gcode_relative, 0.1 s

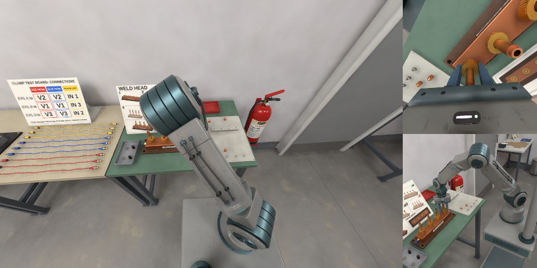R 500 191 75, 0 0 -100, 64 77 0, 37. Base. Head -2 50. Camera 1 148 678, 65 -3 -76, -4 -100 0

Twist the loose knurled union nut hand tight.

G91 G1 X0.4 Y-0.5 Z0.0 A0.0 B0.0 C-11.8 S26.7
